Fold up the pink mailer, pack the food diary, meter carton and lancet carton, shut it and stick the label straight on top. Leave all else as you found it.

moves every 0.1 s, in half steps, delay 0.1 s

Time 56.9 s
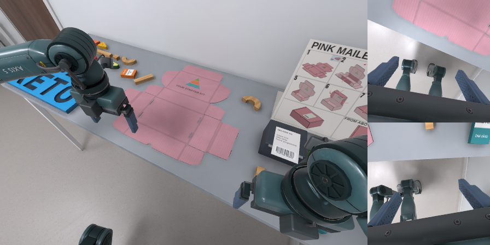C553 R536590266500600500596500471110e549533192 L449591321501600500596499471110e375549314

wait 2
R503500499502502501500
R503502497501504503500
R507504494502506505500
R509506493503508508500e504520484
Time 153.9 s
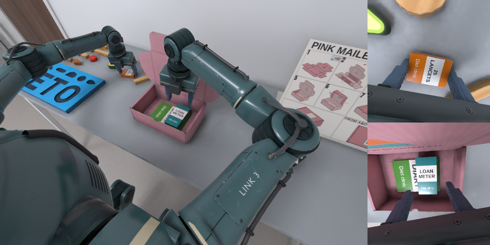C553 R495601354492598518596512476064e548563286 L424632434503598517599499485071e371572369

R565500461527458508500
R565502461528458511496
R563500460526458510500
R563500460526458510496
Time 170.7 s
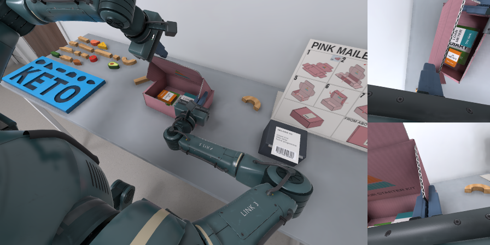C553 R516605368548498588588498452003e549589277 L481570376530579554461562432000e391535364

L500500500
hold
L498506495500496500510
L494518487500492500506
L495524485500494500517
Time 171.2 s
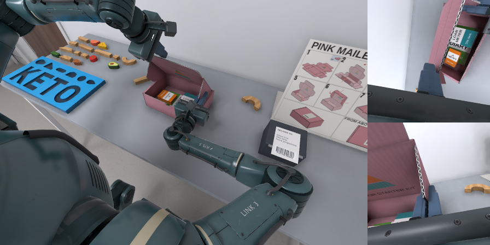C553 R516605368548498588588498452003e549589277 L481571375529579555462562431003e392535364

L496524488
L497524492498498499525
L500528496
L501530498497500501516
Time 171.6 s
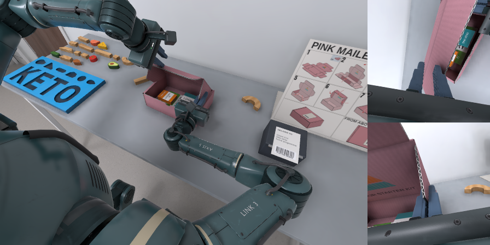C553 R516605368548496588588498452003e548589277 L480575374528578556465562430027e392537365

L504532501
L504536506499502502507
L506536511500502500500
L508536512498500499511
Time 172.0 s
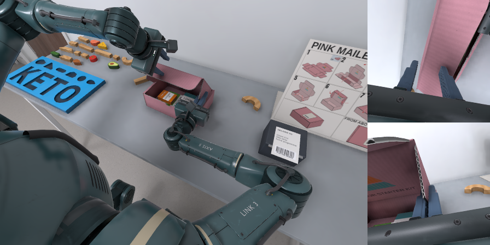C553 R516604368548496588588498452003e548589277 L480581374528579555464562430044e393540366

L508536514e505512504
L508536512500500500496
L509530516
L510526519499502502480
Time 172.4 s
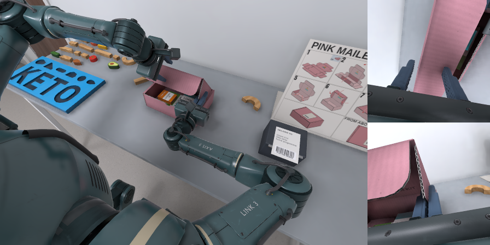C553 R516604368548496588588498452003e548589277 L482587377528578555465562430053e393542366

L510520519
L507520516500500500483
L506518517
L505520515497498501489
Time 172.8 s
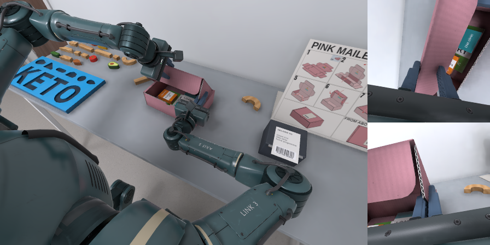C553 R516605368548496588588498452003e548589277 L484589381529578556464563431028e394544367

L505514510
L502514505
hold
hold
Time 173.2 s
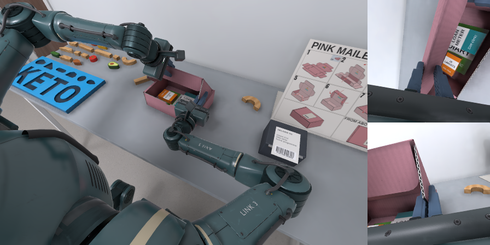C553 R516605368548496588588498452002e548589277 L485590382528578556464563431021e395544367

L499512502497500501496
hold
hold
R500498500499500502520
hold
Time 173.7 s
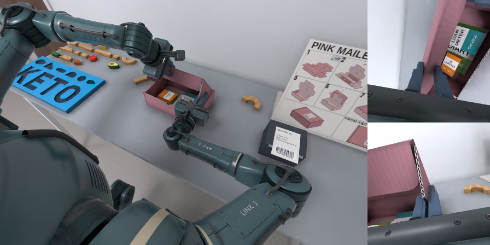C553 R516604368548496587587498452006e548589277 L485590382528578556464562431020e395544367

R500502500
hold
hold
hold
R492506486491502505500
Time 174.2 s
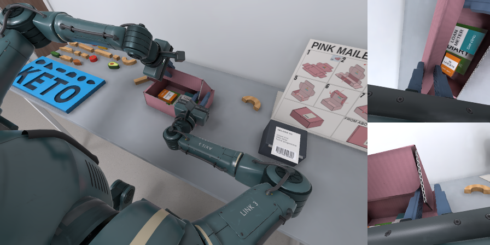C553 R516604368548497588588498452022e548589277 L485590382528578556464562431020e395545367

R477510461482504514500e503498499
R468514445473506520500e502496501
R468514445469504520500e503498499
R480510453473502515500e507496494
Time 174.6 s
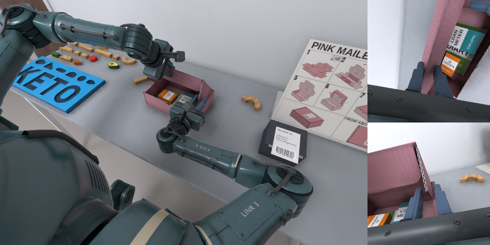C553 R510606359550515585586500450022e549589277 L485590382528578555464562431020e395545367

R500506466481500510500
R531502471489500506500
R566496468
R574482469492494493511 L499514504501504498500
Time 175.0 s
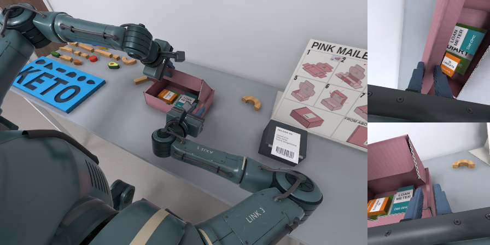C553 R513607351548529583586500450022e554586267 L485591382528578555464562431020e395545367

R557464475480484475500e537438427 L497530503507512494500
R548462476472478463500 L494542500514512492500
R557480471468476462500 L488544491516506491500
R568496464468474462500 L489540485517502489500
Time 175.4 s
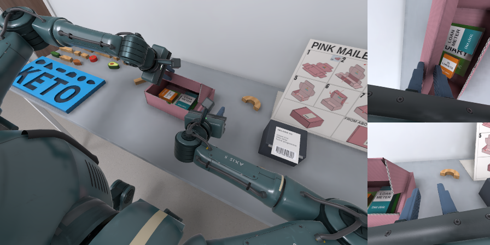C553 R526600344544533584590475463033e561573249 L484596381536572559462569438020e391549369

R569500460470474460500 L491536486514500491500
R566500457470474460500 L492534486514500492500
R563500454468474462500 L494532489512500492500
R559500448468474462500 L494532489512500492500
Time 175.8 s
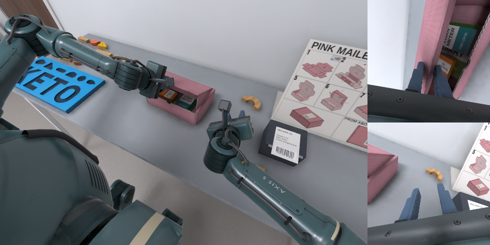C553 R541600335538540583582444490033e560567225 L482603378541562567468578447020e391553369

R553498441469474460500 L495532491514500492500e508516501
R550496438469474460500 L495526491503500499510e506510500
R546494437470474460500 L493514491485500511506e498494499
R547496435470474460500 L493510491472500517514
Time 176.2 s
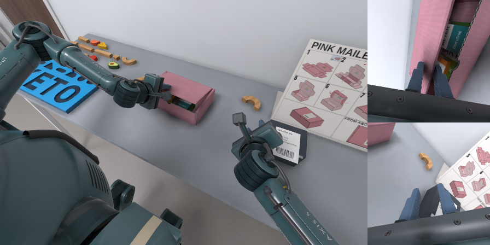C553 R552599322535549580561423520033e553565205 L481608376543558569470581450025e392555370

R546496432469474460500 L495508491469500520500
R544494438472476463500 L493506491469500520513
R539496444475480471500 L493504491469500520500
R533498453482488480500 L494506489469500520510
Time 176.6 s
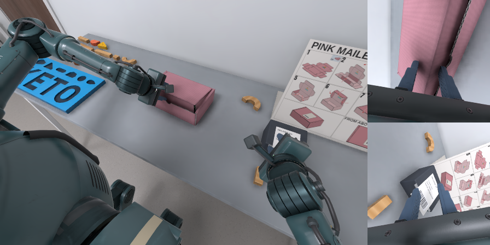C553 R562598308535555575532417546033e544564191 L479609374533578553459563433042e391553369

R525498465493494491500e474502468 L494504489469500520500
R515498478e479504481 L492506488469500520509
L494502489469500518500
R503500499 L494500489469500518500
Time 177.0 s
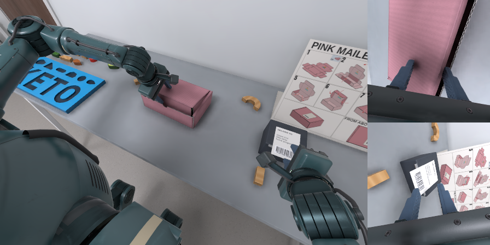C553 R566597302536557574525418551033e540564187 L478610372522591536453542422059e393552369

L496498494469500520500
L498502495472500517500
R500502500 L497510497478500513500
L497518497485500511500
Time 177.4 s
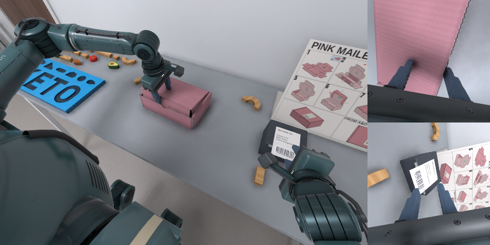C553 R567597301536557574525418551033e540563187 L477609370508599512448514416060e398554368

L497522497489500506500
L497524497491500505500e509506499
L499524497491500505500
L500522500
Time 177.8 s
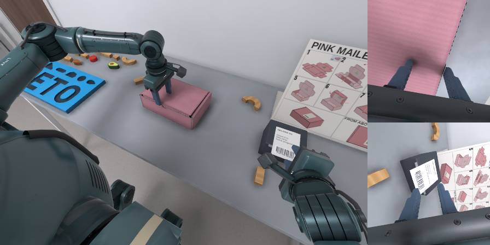C553 R567597301536557574525418551033e540563186 L477613370503600504448505415060e399556368

L500526500
L500530500499498502500
hold
hold
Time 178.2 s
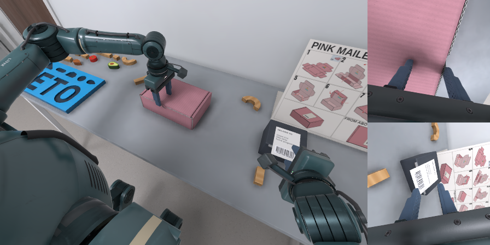C553 R567597301536557574525418551033e540563186 L477614370501600502448502415060e401556368

hold
hold
hold
R500502504
R502502505
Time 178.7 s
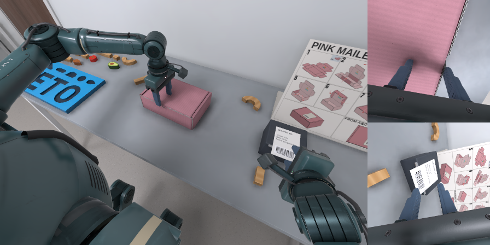C553 R566597301536557574525418551033e540563187 L477614370501600501448501415060e401556368

hold
hold
hold
R506522500511500494500 L501492509500498500470
R510544497522502487500 L502460522
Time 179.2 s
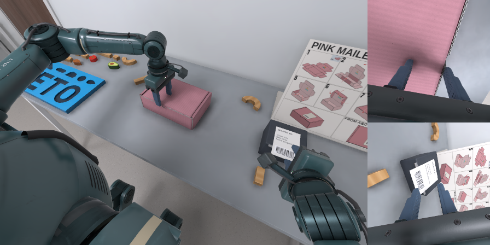C553 R567598302537555575524417550033e539564186 L477614370501600501448501415060e401556368

R505550493527500487500 L503444548
R505546493527498487500e473564481 L503454568500498500500
R510544506525500486500e478586491 L503468574
R513538522523500485500e486592508 L502474565499500502500
